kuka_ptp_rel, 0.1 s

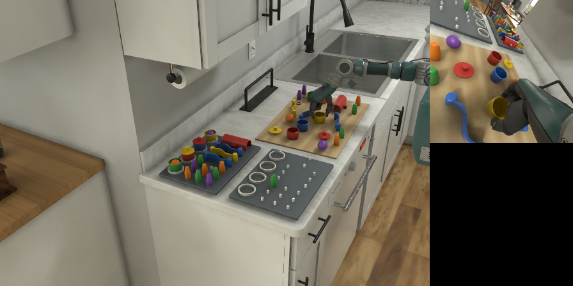R joints 47 69 -49 91 97 -59 -38, 541 -323 40, 1 0 -100, 67 75 0, 29, tips 15 16 124, 15 76 125, 6 43 72, -10 40 65, -21 39 58. Torso joints 736. Base. Camera -31 1332 955, 48 -71 -52, -84 -53 -5

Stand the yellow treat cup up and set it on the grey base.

PTP_REL {A1 0.85, A2 0.22, A3 0.36, A4 0.51, A5 -0.01, A6 -1.06, A7 0.80}
GRIP(13.6)
SET_thumb({thumb_x -0.3, thumb_y 1.3, thumb_z -0.6})
SET_index({index_x 0.1, index_y -1.5, index_z -0.5})
SET_middle({middle_x 0.0, middle_y 0.1, middle_z -1.9})
SET_ring({ring_x 0.0, ring_y 0.0, ring_z -1.9})
SET_little({little_x 0.3, little_y 0.5, little_z -1.5})
